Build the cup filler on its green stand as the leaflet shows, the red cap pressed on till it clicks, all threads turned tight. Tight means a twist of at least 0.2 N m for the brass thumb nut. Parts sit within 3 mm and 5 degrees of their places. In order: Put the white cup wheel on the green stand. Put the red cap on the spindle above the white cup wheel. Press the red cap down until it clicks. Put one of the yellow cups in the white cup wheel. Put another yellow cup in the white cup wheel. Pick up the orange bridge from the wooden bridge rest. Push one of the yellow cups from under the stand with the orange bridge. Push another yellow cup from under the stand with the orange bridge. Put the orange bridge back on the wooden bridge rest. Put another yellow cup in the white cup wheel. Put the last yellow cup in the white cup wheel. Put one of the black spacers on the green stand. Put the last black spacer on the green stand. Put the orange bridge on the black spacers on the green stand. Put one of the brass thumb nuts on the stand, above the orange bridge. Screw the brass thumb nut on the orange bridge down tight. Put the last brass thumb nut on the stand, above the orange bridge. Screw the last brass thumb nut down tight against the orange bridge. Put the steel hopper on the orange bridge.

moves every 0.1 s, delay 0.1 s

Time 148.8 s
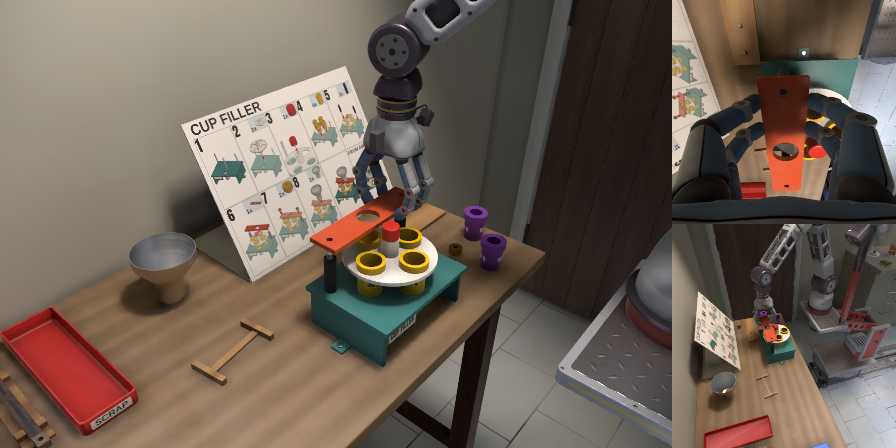C533 R518625453499600498574499433045t519470646i518531646m482531646r482470646e591506429

R500515500
R500510500
R500505500
hold
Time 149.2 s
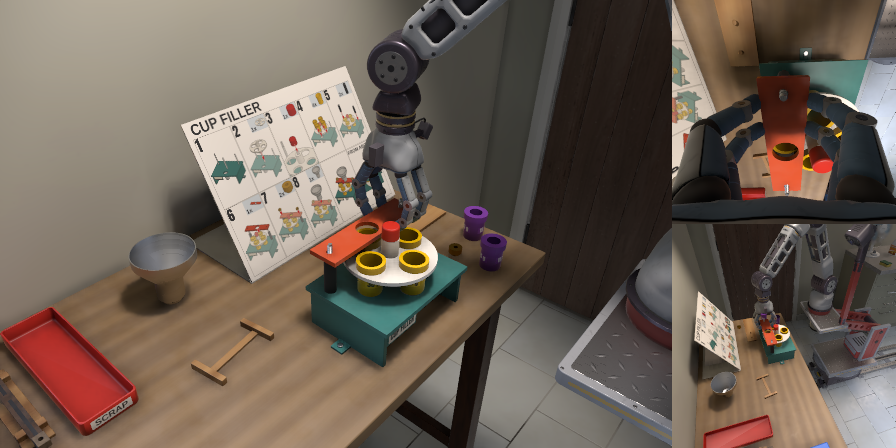C533 R518630453499600498574499433045t519470646i518531646m482531646r482470646e588507431

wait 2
R500500500t500514496i500479494m500479494r500520494
Rt500499500i500499500m500499500r500501500
Ri500501500m500501500r500499500
R500501500
Rt500500499
Rt500499500i500501500m500501500r500499500
Rt500497500i500503500m500503500r500497500
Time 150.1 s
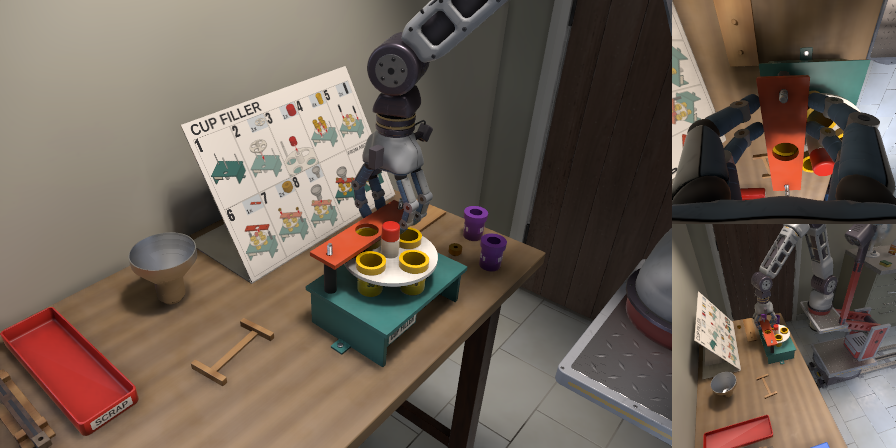C533 R518631453499600498574499433051t519467646i518534646m482534646r482467646e587508431

Rt500497500m500504500r500497500
R500499500t500498500m500503500
R500496500m500501500
R500489500500501500500r500499500
R502482501501503500500
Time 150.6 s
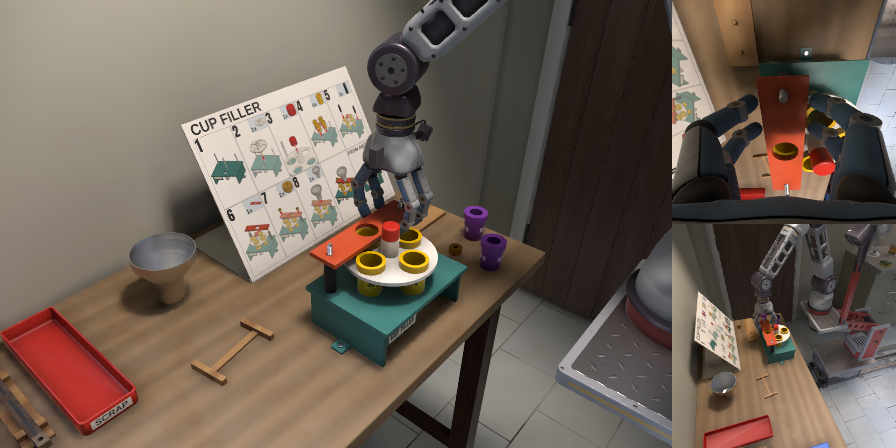C533 R518630453499600498574499433056t519464646i518536646m482537646r482465646e588507431

R512475508501509500500
R523475516501514500500
R534488523500516499500
R540506527500515499500
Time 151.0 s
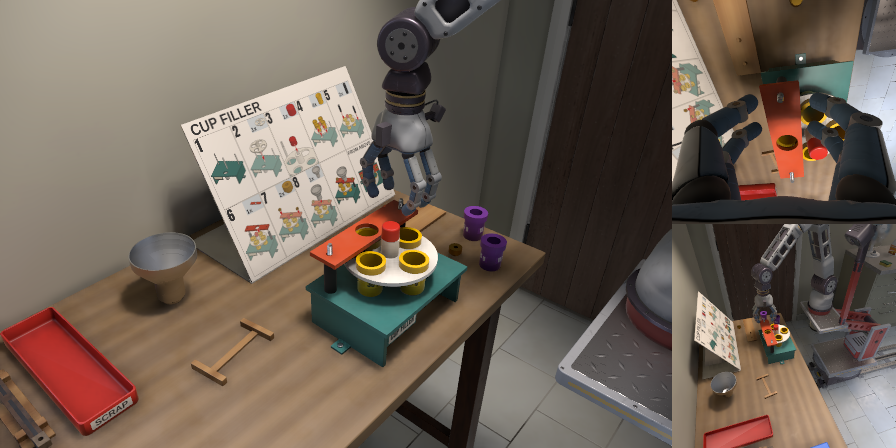C533 R523622457498600499566500425056t519464646i518536646m482537646r482464646e596504429

R542520529500515499500
R540526528501514499500
R534535523501513499500
R527542518501512499500
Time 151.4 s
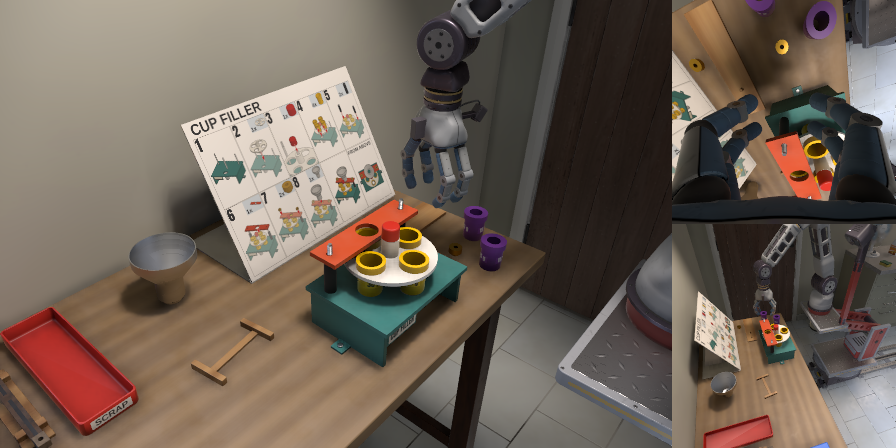C533 R539628468499600499548500412056t519464646i518536646m482537646r482464646e601503432

R518548512501511499500
R512549507500508499500
R506540503500506500500
R502528502
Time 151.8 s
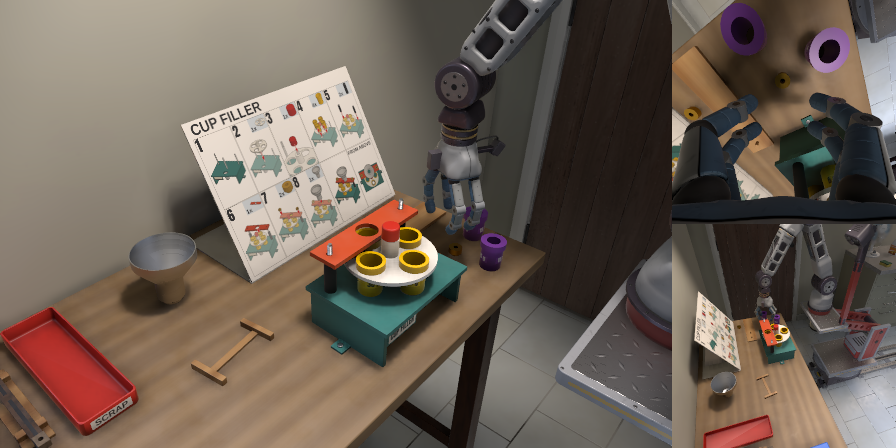C533 R548647474500600499534499406056t519464646i518536646m482537646r482464646e593508442

R500514500501502500500
hold
R500499499500500500500
R500500500
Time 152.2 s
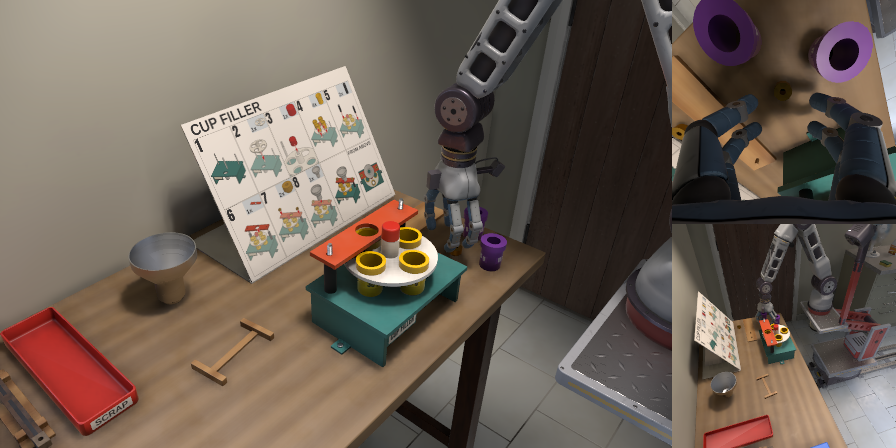C533 R548654475500600500531500405056t519464646i518536646m482537646r482464646e588511446

R500500500
R499501500t500501500i500499500m500498500r500502500
R499506501t500505500i500495500m500495500r500505500
R499513501t500508500i500492500m500492500r500508500
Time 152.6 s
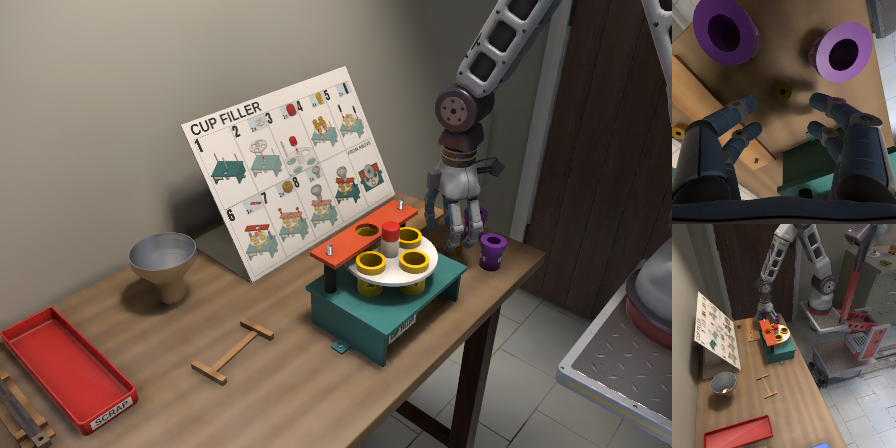C533 R548654475500600500531500405056t519464646i518536646m482536646r482464646e588511446

R500518501t500509500i500490500m500490500r500505500
R500519500t500504500i500495500m500495500r500505500
R500516500t500503500i500496500m500495500r500505500
R500511500t500503500i500495499m500495499r500506499
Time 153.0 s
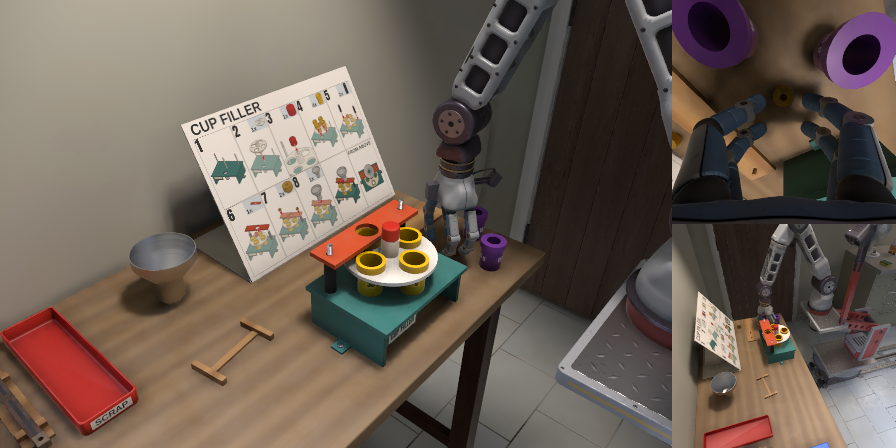C533 R548661475500600500531500405038t519473646i518527646m482527646r482471646e583514449

Rt500511498i500485496m500485496r500515496
Rt500501500i500500501m500500501r500501500
R500500500
Rt500495501i500507502m500507502
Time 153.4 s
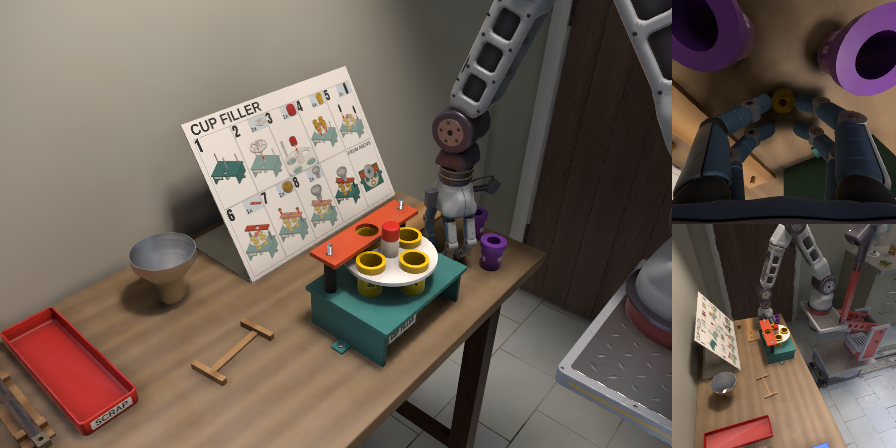C533 R548664475500600500531500405023t519480645i518519645m482518645r482481644e581516451

Rt500500501i500499500m500499500r500500501
Rt500505501i500495500m500494500r500505501
Rt500509500m500495500r500509500
Rt500505500i500495500m500495500r500505500
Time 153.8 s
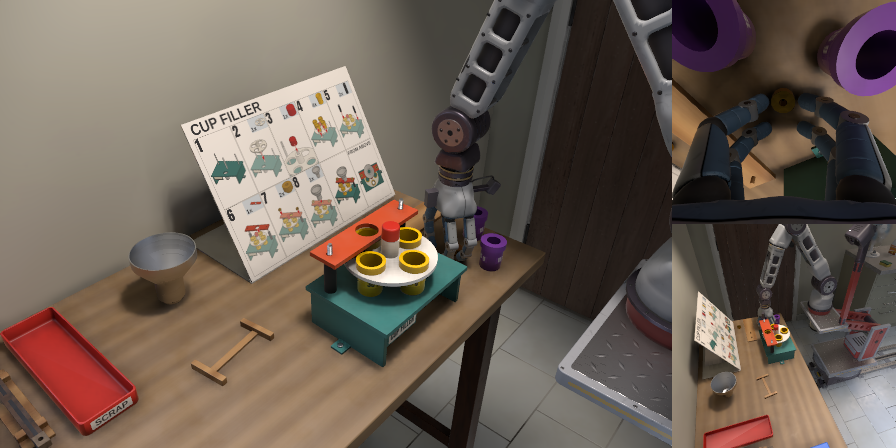C533 R548664475500600500531500405029t519477647i518523647m482522647r482478647e581516451

Rt500505500i500495500m500495500r500505500
Rt500505498i500493498m500493498r500506498
Rt500514494i500480492m500481492r500519492
Rt500522489i500469484m500472485r500528485
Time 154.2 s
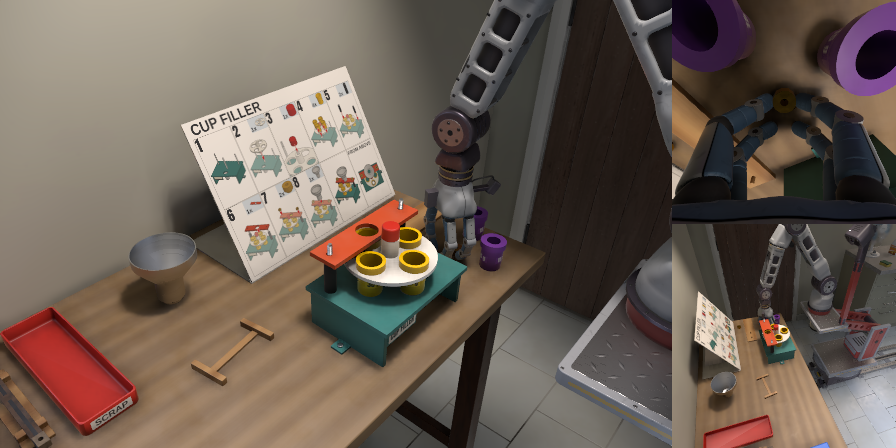C533 R548664475500600500531500405021t519483647i518519647m482516646r482485646e581516451

R500499500t500520490i500470485m500479488r500521488
R500492500t500520491i500471486m500484492r500516492
R500482500500501500500t500519492i500472487m500486493r500514493
R499468500500502500500t500518493i500473488
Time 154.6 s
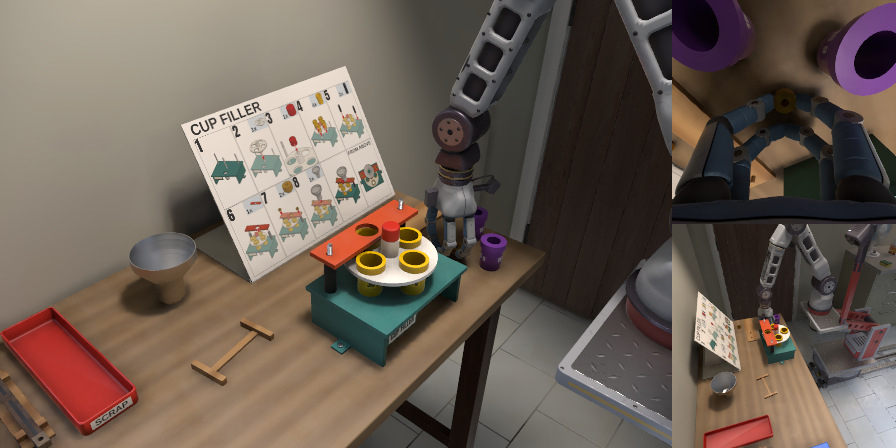C533 R548663475500600500531500405018t519484646i518518646m482506642r482495642e582515450

R498458499500503500500m500487494r500513494
R496451498500503500500t500517493i500474489m500488494r500512494
R493450496500504500500t500516493i500476490m500489495r500511495
R488450494500504500500t500515494i500478491m500491496r500509496
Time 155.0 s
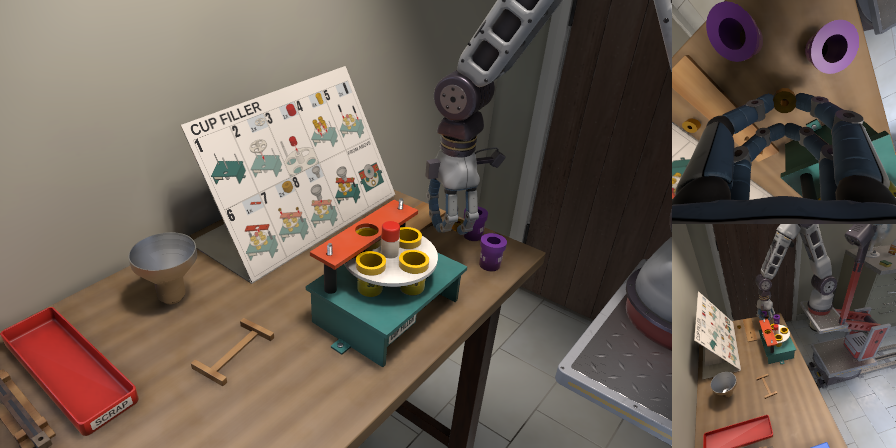C533 R547647474500600500528500404018t519484646i518518646m482506642r482495642e593508442

R483453491500504499500t500514495i500480492m500492497r500507497
R476457487500504499500t500513495i500481493m500493497
R470462484500504500500t500512495i500482493m500494497r500506497
R464469481500504500500i500483494m500495498r500505498
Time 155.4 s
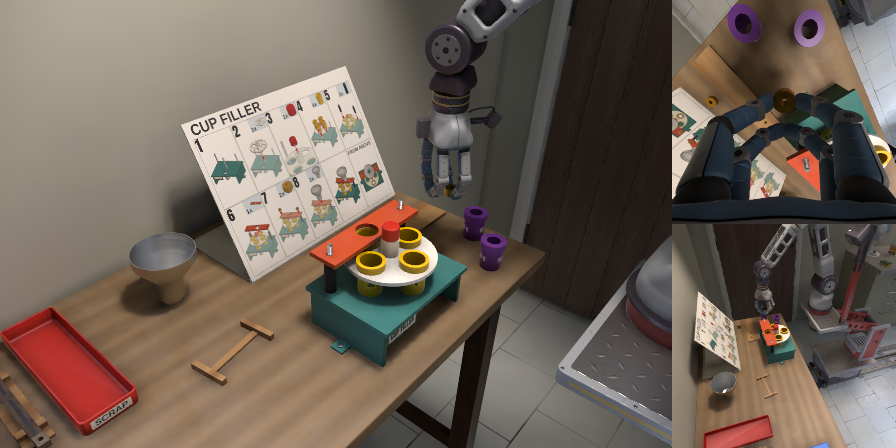C533 R541627471500600500522500402018t519484647i518518646m482506643r482495643e602503433

R461477479500504500500t500511496i500484495m500496499r500504499
R460486478499503500500t500510496i500485495m500497499r500503499
R463493479499503500500
R475505486t500509497i500486495m500498499r500502499
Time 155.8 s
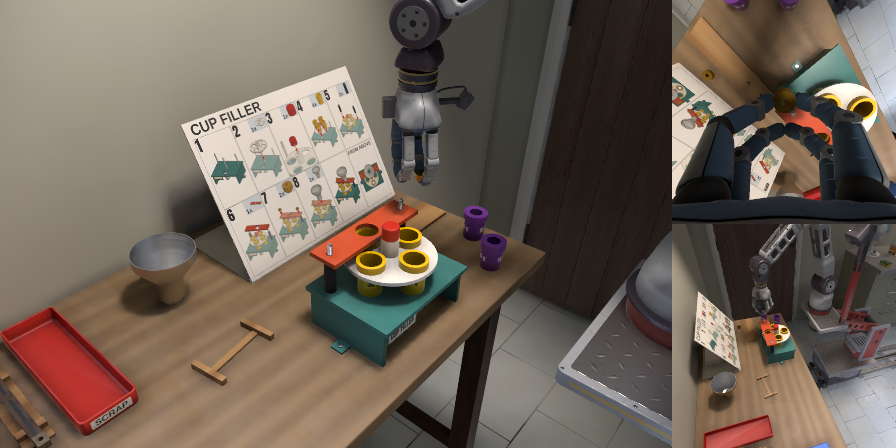C533 R525616462500600500517500401019t519484647i518519647m482507643r482494643e598503430

R489513494500502501500r500501499
R498511499t500508497i500487496m500499500
R500504500
Ri500488496r500501500
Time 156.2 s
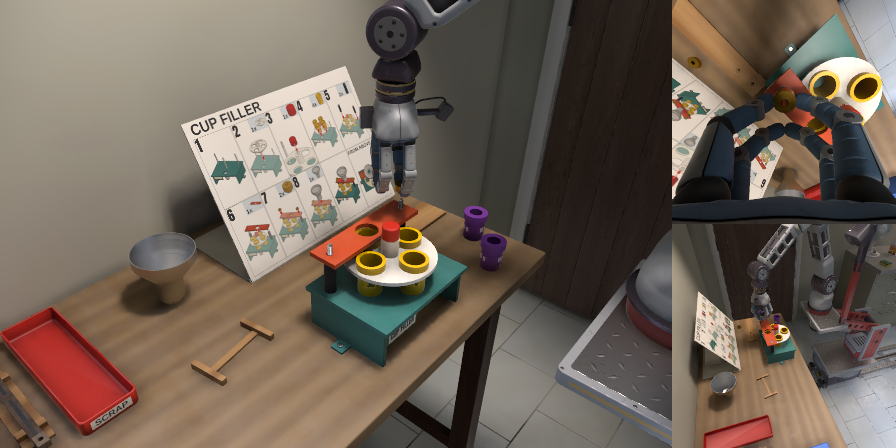C533 R519619458500600500514500401019t519484647i518519647m482507643r482494643e593505430

Rm500499499
R500501500
R500504500
R500507501
R500509501
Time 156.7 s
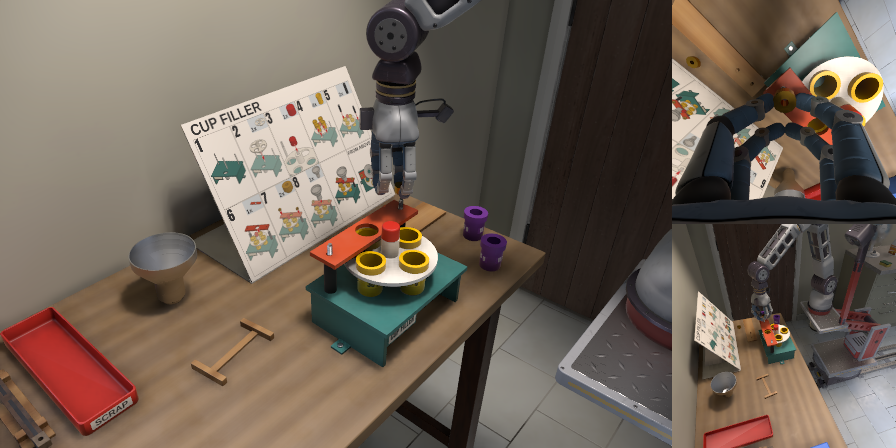C533 R518620458500600500514500401019t519484647i518519647m482508643r482493643e592505430

R500510501
R500511500
R500512500500502500500
R500508502500511500500
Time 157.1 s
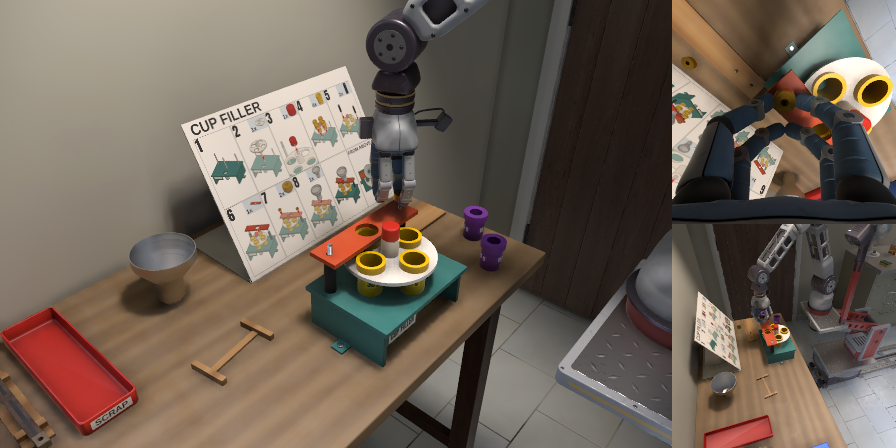C533 R518624458500600500514500401019t519484647i518519647m482508643r482493643e590506431

R500503504500524500500
R501501506500541500500t500509497i500487496m500498499r500502499
R503501508500553500500t500510496m500497499r500503499
R505501508500559500500i500486495
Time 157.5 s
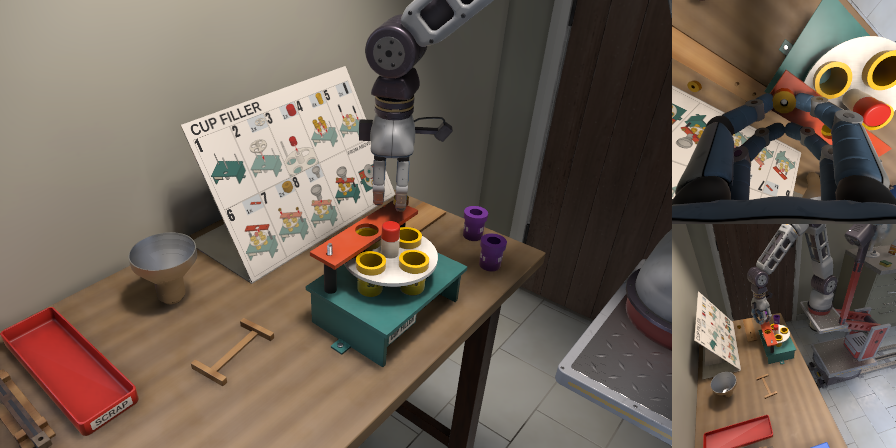C533 R519626460500600500481500402019t519483647i518518647m482508643r482493643e589507432

R506501507500561500500
R507501505500562500500
R508501504501562500500m500497498r500503498
R509500502501561500500t500511496i500486495m500496498r500504498
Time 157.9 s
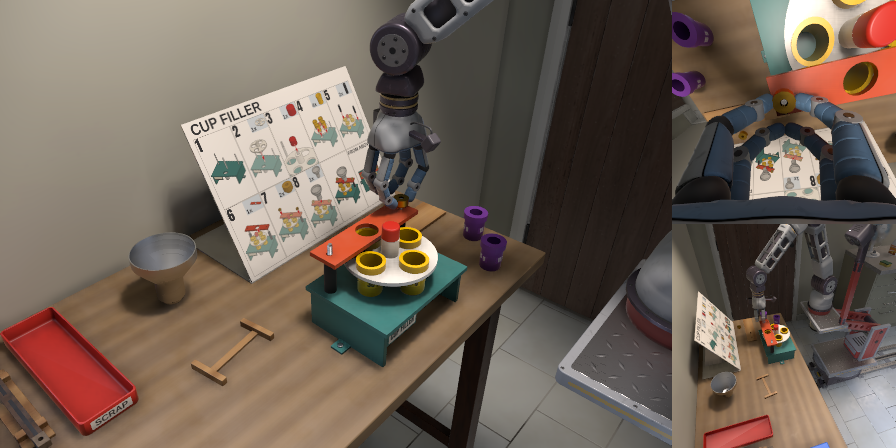C533 R521626463500600499414500449019t519483647i518518646m482507643r482494643e590507433

R509500500500561501500t500512496i500485495m500495498r500505498
R509501497500561501500t500513495i500484494m500494498r500505498
R509501495500561500500r500506497
R507501494501561500500r500505497
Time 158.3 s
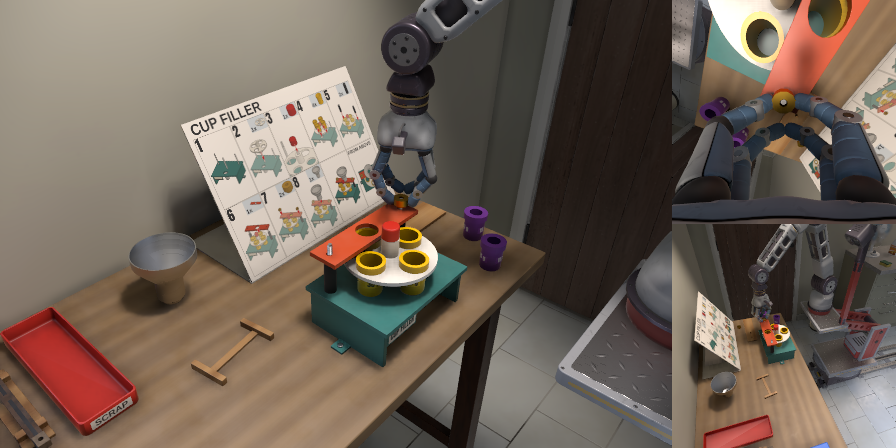C533 R525626463500600500406500533019t518483647i518518646m482507643r482494643e593506433

R506500493501562500500m500495498r500505498
R504500491500561500500
R502501490500561500500
R499501490500561500500
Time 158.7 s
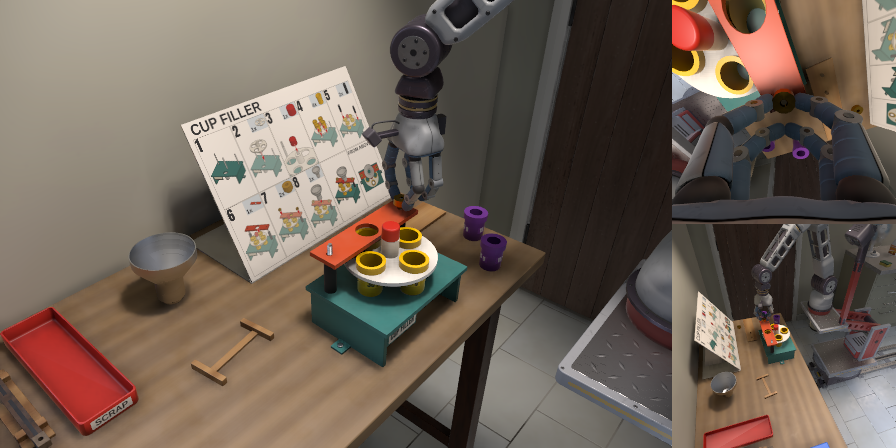C533 R528626460500600500465500594019t518483647i518518646m482507643r482494643e595505431

R498500491501561500500
R496500492501561500500
R494501492500561501500
R492501494500561501500
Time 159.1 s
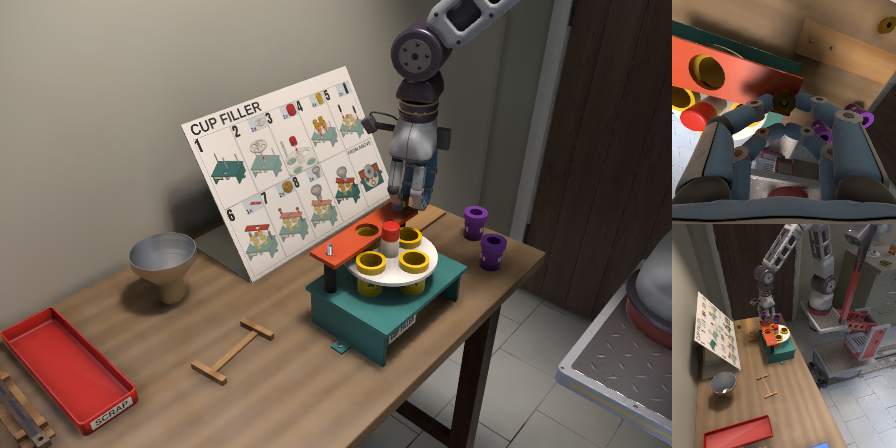C533 R527626456500600500549500587019t518483647i518518646m482507643r482494643e596504429

R491500496500561500500
R490500497500561500500
R491500499500557500500
R494500500500537500500
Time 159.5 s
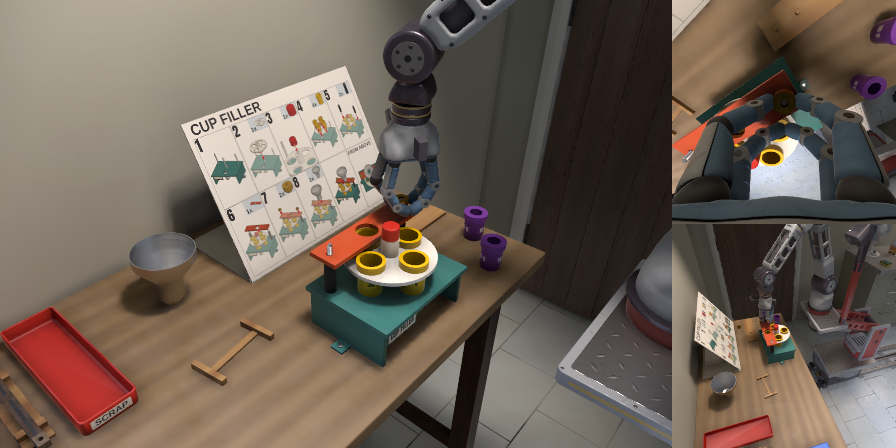C533 R524626454500600500598500519019t518484647i518518646m482507643r482494643e594505429

hold
Rt500511496i500485495m500496498r500504498
R500501500500500500500
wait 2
R501500500500498500500t500508497i500488496m500497499r500503499
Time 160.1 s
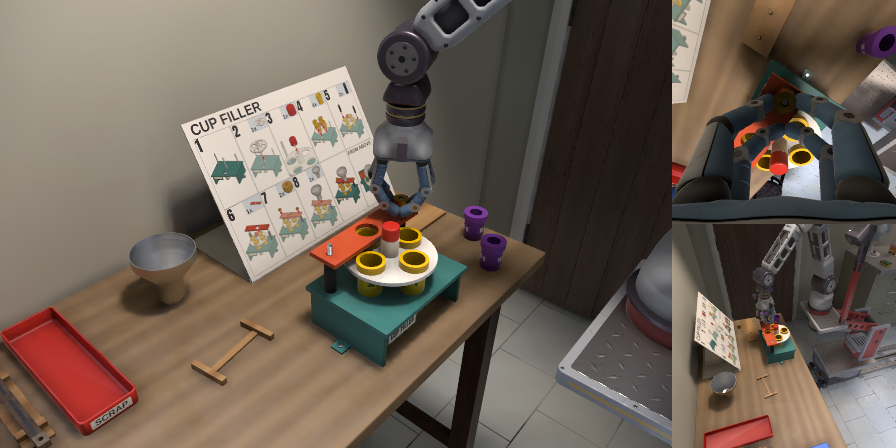C533 R522626454500600500599500486019t518484647i518519647m482507643r482494643e592505429

R501501500500496500500t500503499i500496499m500499500r500501500
R502501500500492500500t500499500i500501500m500501500r500499500
R503501500500485500500
R506501501500467500500t500499500i500501500m500501500r500499500
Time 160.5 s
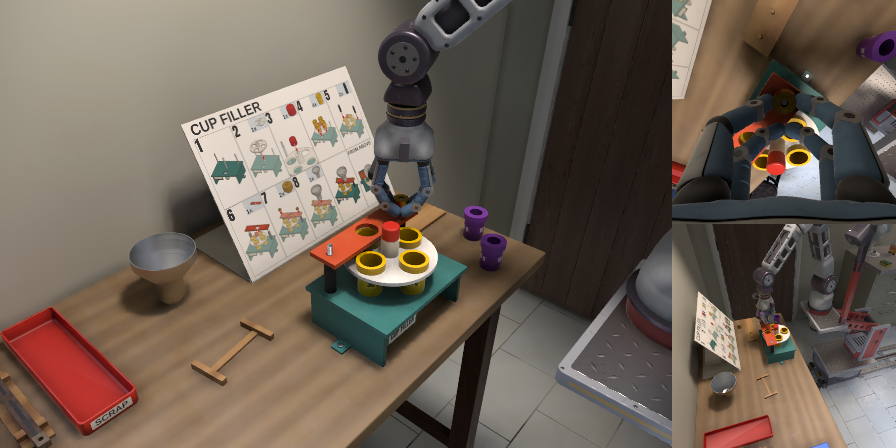C533 R523626454500600500600500492021t518483647i518519647m482508644r482493644e593505429

R508500502500449500500i500501500m500501500r500499500
R509500504500441500500t500498500i500503500m500503500r500497500
R508500505500439499500t500494499i500506499m500510501r500490501
R506500507500439499500t500494499i500504500m500512502r500487502
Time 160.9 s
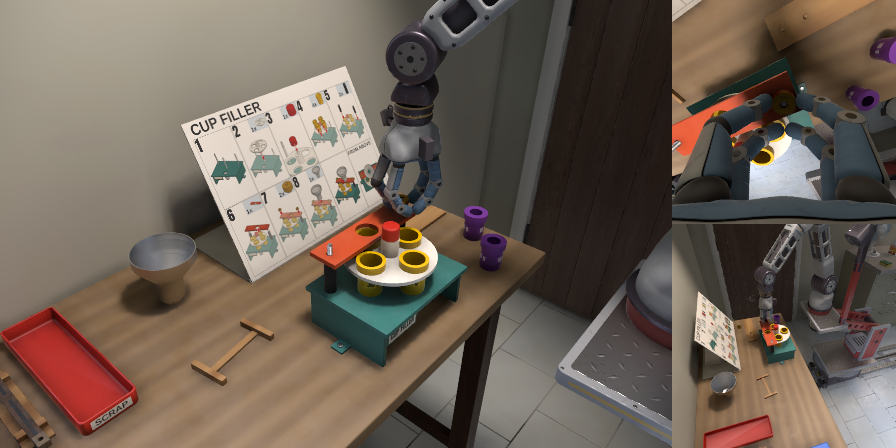C533 R526627455500600500585500552025t518480647i518521647m482509644r482492643e595505429

R505499508500439500500t500497500i500502500m500511503r500488503
R503500509499439500500i500499500m500507502
R501500509500438500500t500501500r500496501
R498500510500438500500t500501500
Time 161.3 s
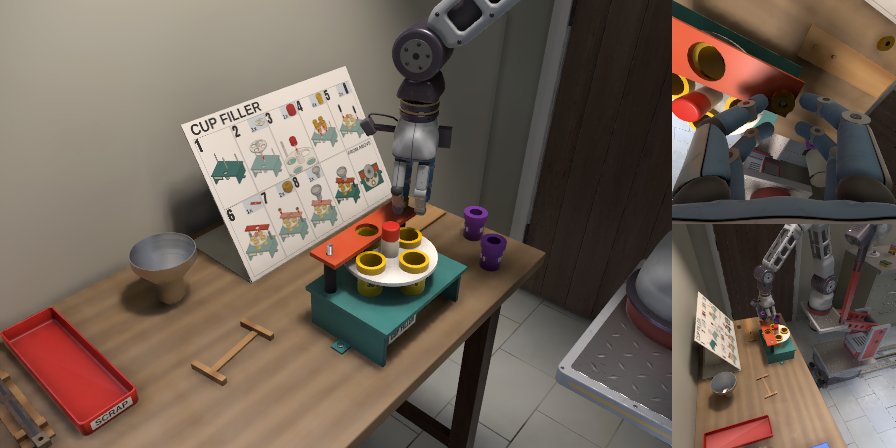C533 R528627458500600500515500599033t518475647i518525647m482521646r482479646e596504430

R497499509500439500500m500501500
R495501508500439499500r500499500
R493500506500439499500
R492500505500438500500
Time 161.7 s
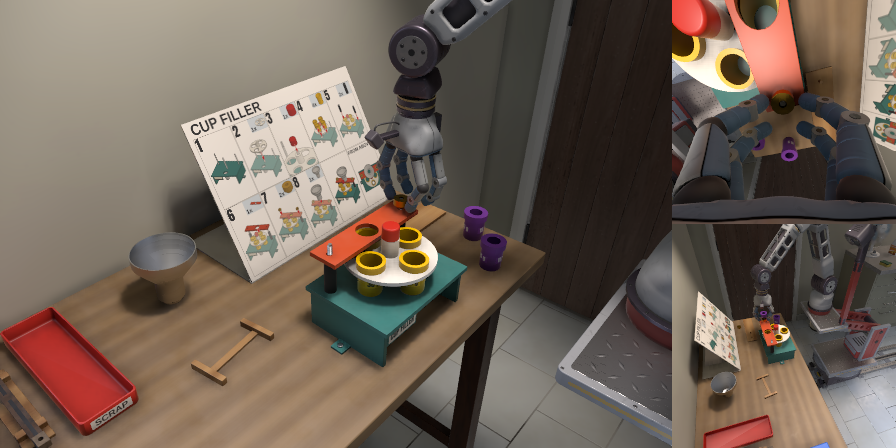C533 R526627462500600500434500575032t518476647i518524647m482523646r482477646e594505432

R491500504500438500500
R491500502500439500500
R490500499500439500500
R491500496500439500500
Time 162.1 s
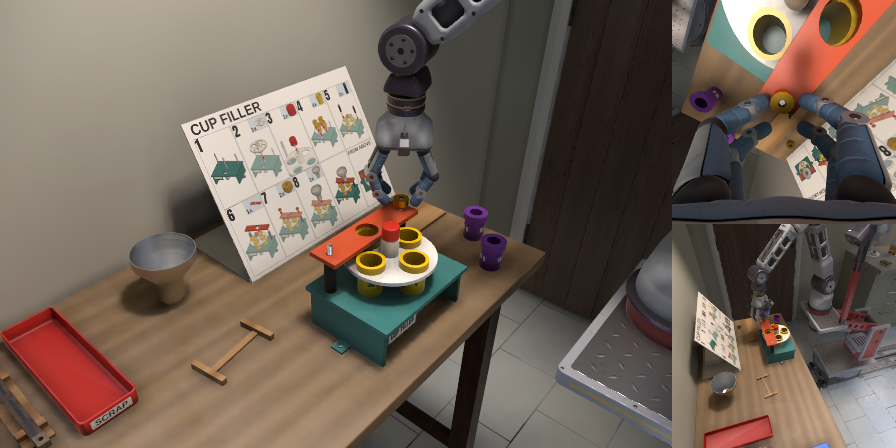C533 R523627463500600500400500497032t518476647i518524647m482523646r482477646e591506433

R491500495500439500500
R493500494500439499500
R495500493500439499500
R497500491500438500500
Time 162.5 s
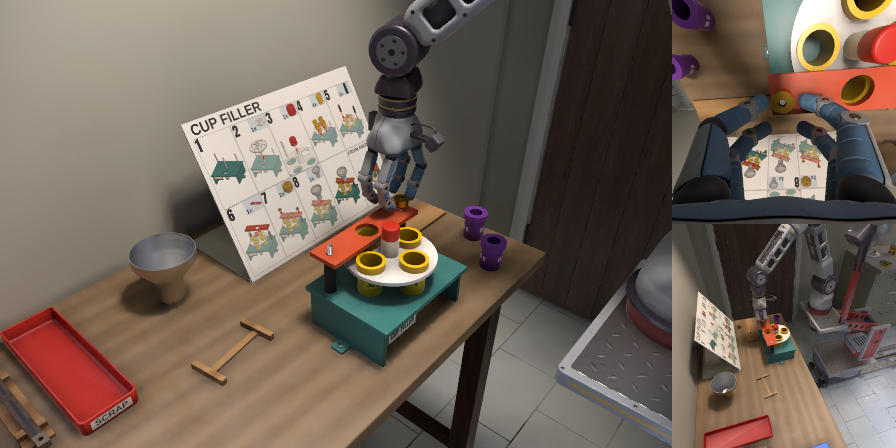C533 R519627462500600500438500421032t518476647i518524647m482523646r482477646e589507433

R498500490499438500500
R500500490499439500500
R503500491500439500500
R505500492500439500500
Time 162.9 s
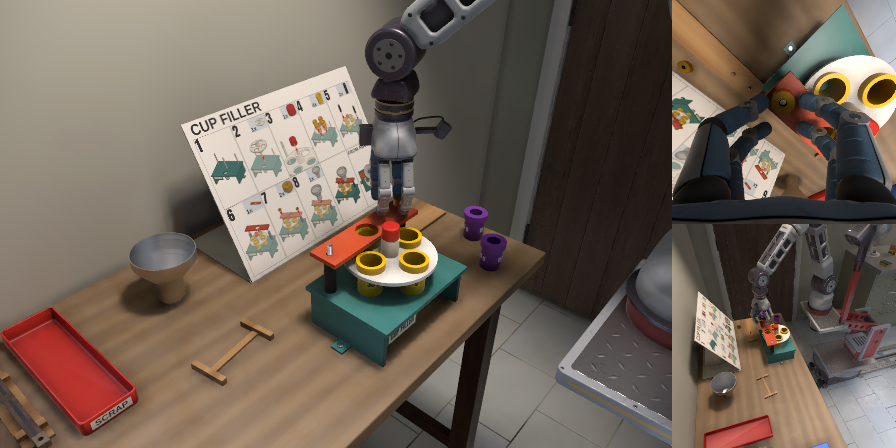C533 R519627458500600500521500402032t518476647i518524647m482523646r482477646e589507431

R506500493500443500500
R504500496500463500500
R502500498500485500500
hold
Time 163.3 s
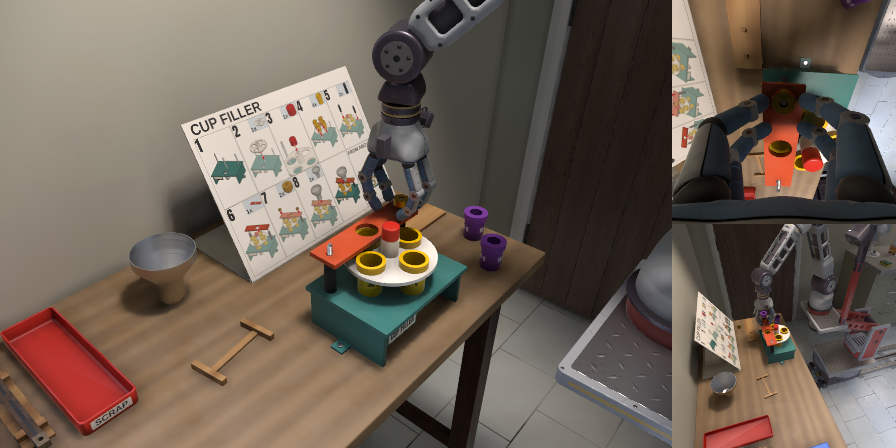C533 R521626455500600500582500443032t518476647i518524647m482523646r482477646e591506430

hold
R499500501500502500500t500502500i500498500m500499500r500501500
R499500501500504500500t500505500i500495500m500495500r500505500
R499500501500507500500
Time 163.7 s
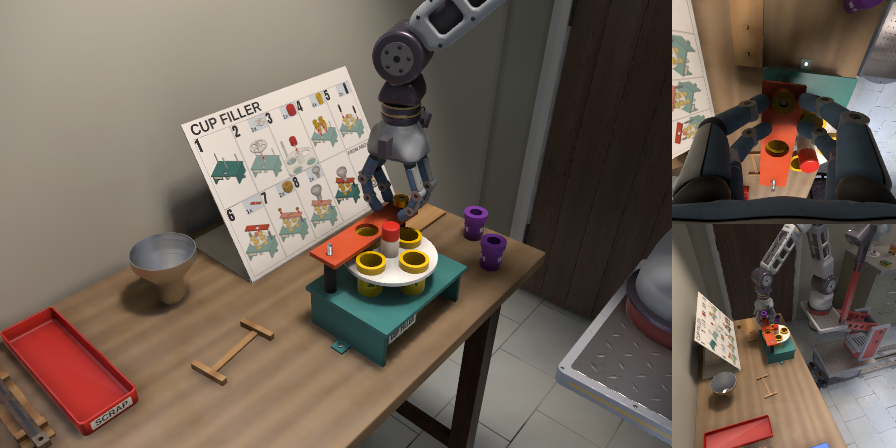C533 R521627455500600500583500444031t518477647i518524646m482523646r482477646e591506430

R499500501500510500500t500505500i500495500m500495500r500505500
R498500502500518500500t500504500i500495500m500496500r500504500
R497500503500527500500t500505498i500491497m500492497r500508497
R497500505500540500500t500515493i500477490m500479490r500521490
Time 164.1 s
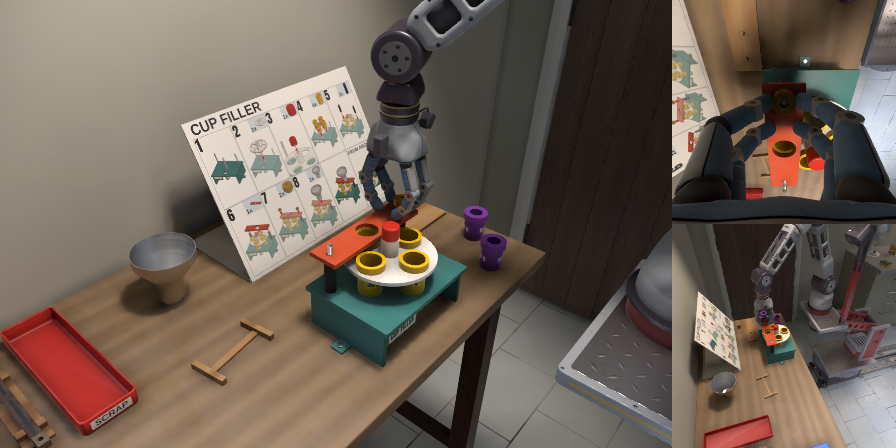C533 R520627455500600500573500432022t518482647i518520647m482517646r482482646e590506430

R496500507500552500500t500523488i500467482m500470483r500530483
R497500509500558500500t500521490i500471485m500479489r500521489
R499499509500559500500i500471486m500484493r500516493
R501499509500559500500t500519492i500473488m500486494r500514494
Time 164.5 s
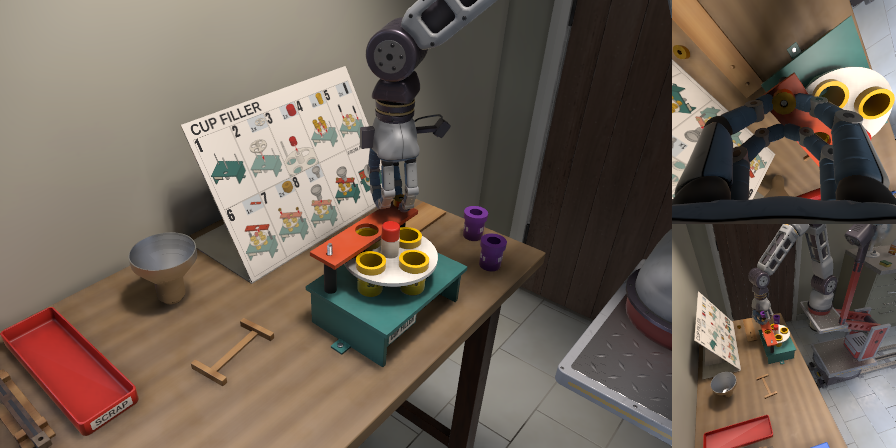C533 R519627458500600500514500401018t518484646i518517646m482505641r482495641e589507432

R503499509500560500500
R505499507501560500500t500517493i500475489m500488494r500512494
R506500506501560500500t500516493i500477490m500490495r500510495
R507500505500559500500t501515494i500480492m500492496r500508496
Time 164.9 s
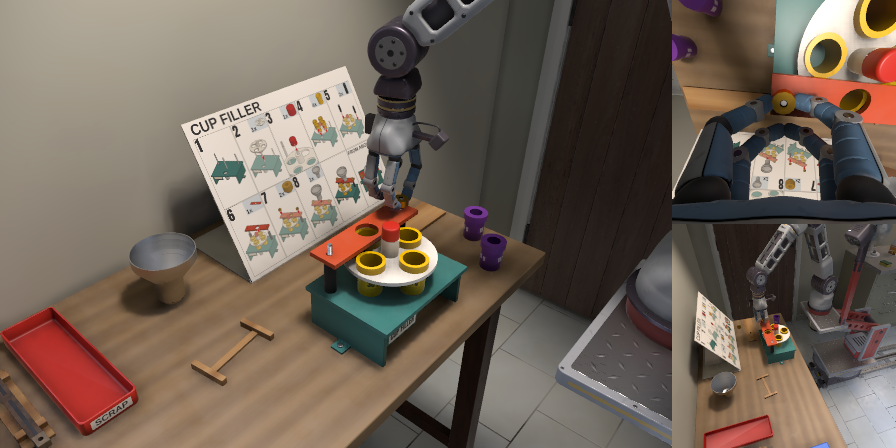C533 R520627462500600500435500424018t518483646i518517646m482505642r482494642e589507433

R508500504500559500500t501514495i500482493m500493497r500507497
R509500501500560500500t500513495i500483493m500494497r500506497
R509500499500560500500i500484494m500495498r500505498
R509500497500559500500t500512495i500485494m500496498r500504498
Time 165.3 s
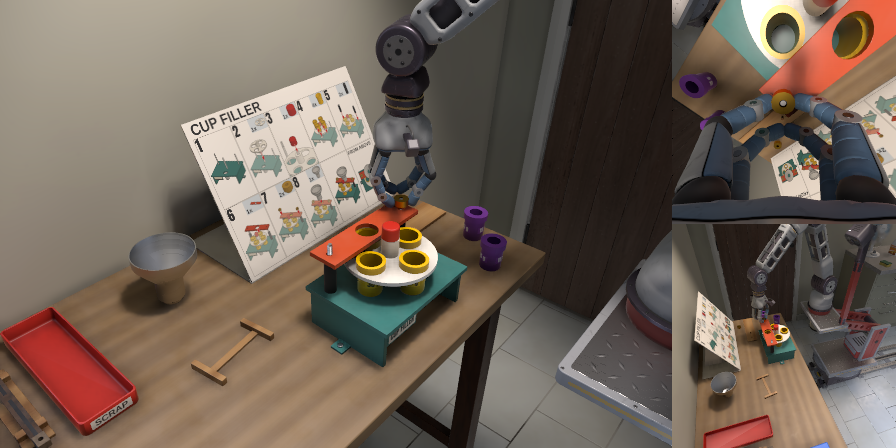C533 R523627463500600500400500499018t518482646i518517646m482506642r482494642e591506433

R508500496500559500500t501512496i500486495
R507500494501560500500t501511496m500497499r500504499
R505500493501560500500
R503500491500559501500r500503499
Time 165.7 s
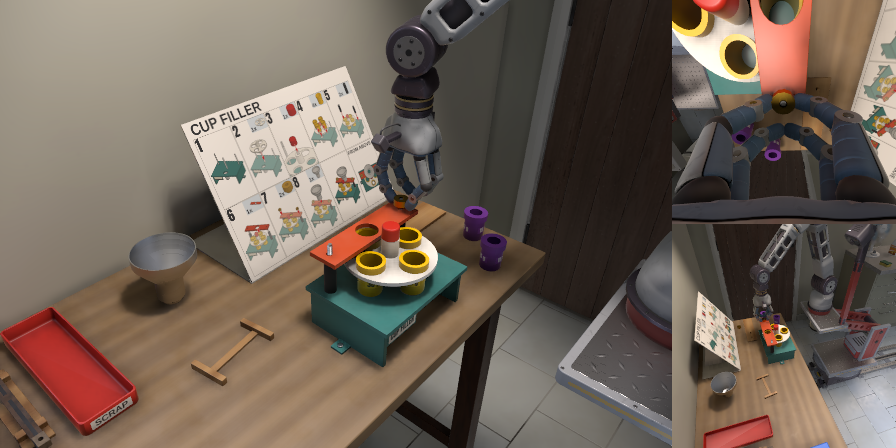C533 R527627462500600500433500574019t518482646i518517646m482506643r482494643e594505432

R502500491500559501500i500487495
R500500491500560500500m500497499r500502499
R498500491500560500500t500510497m500498499
R496500492500560500500i500488496
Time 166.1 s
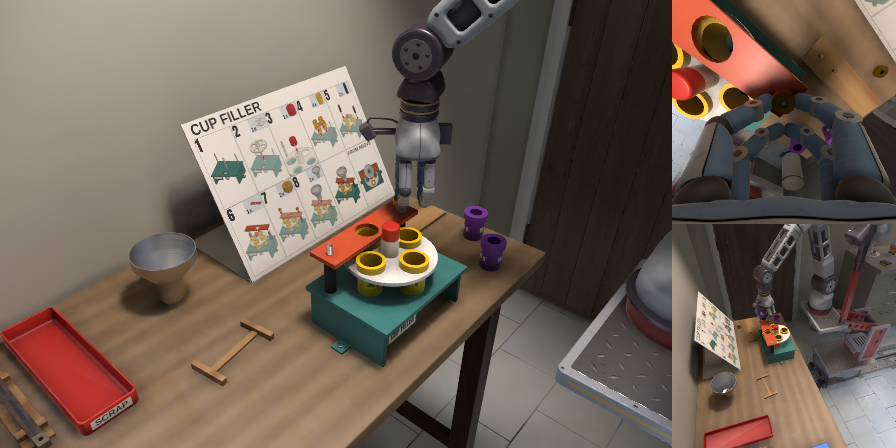C533 R528627458500600500511500599019t518483646i518518646m482506643r482493643e595504430

R494500492500559500500r500502499
R492500494500559500500t500509496i500489496m500499499r500501499
R492500496501560500500t500508497i500489496m500501500r500499500
R491500497501560500500t500507498i500490497
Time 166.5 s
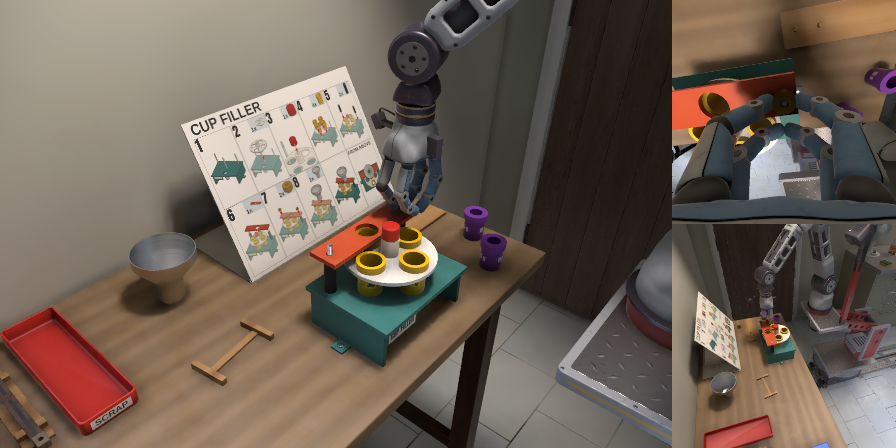C533 R526627455500600500582500558019t518483647i518518647m482507643r482493643e594505429

R491500499500555500500t501508497i500489496
R494500500500536500500t501509496i500488495m500498499r500502499
Rt500508497i500488496
Rt500508497r500501500
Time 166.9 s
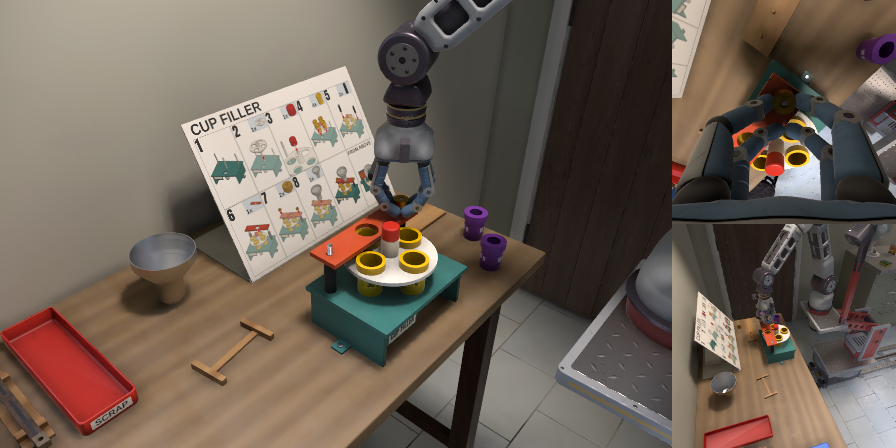C533 R523627454500600500599500489019t518483646i518518647m482508643r482492643e592506429

Rt500510497i500485495m500496499r500503499
Rt500508497i500488496m500497499
R500500500500499500500t500503499i500496499m500499500r500501500
R501500500500497500500t500499500i500501500m500501500r500499500
R502500500500492500500m500502500
R503500500500484500500t500499500i500501500m500502500r500499500
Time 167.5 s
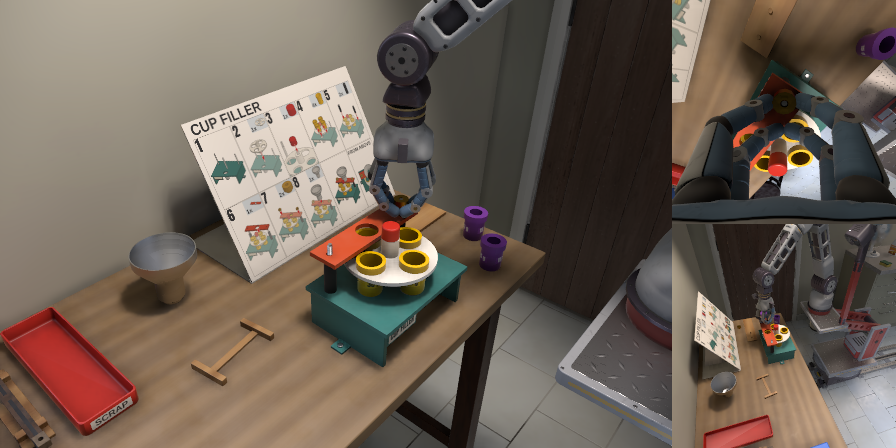C533 R523627454500600500599500489021t518482647i518519647m482507643r482493643e592505429

R505500501500466500500t500499500i500501500m500502500r500498500
R508500502500450500500t500497500i500503500m500503500r500496500
R509500504500441500500t500494499i500505499m500509501r500491501
R508500505500439500500m500511503r500489503
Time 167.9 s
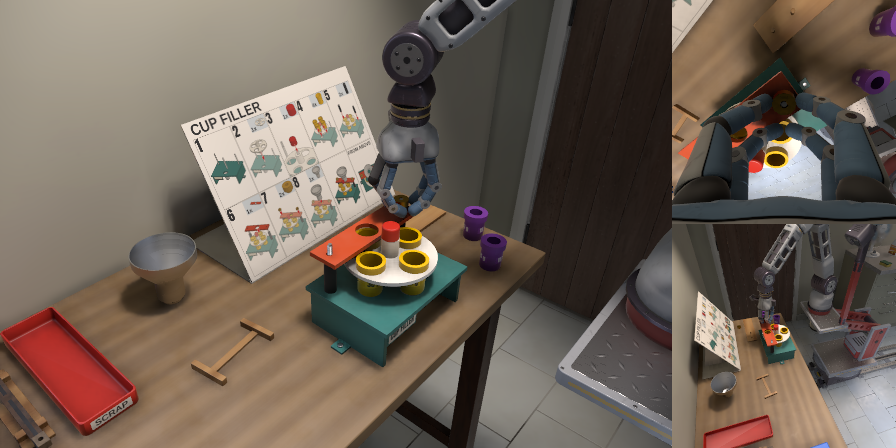C533 R525627455500600500595500533025t518480647i518521647m482509643r482490643e594505429

R506500507500438500500t500498500i500501500m500510503r500490503
R505500508500439499500m500507502r500493502
R503500509500439499500m500504501r500496501
R501500509500439500500t500501500m500503501
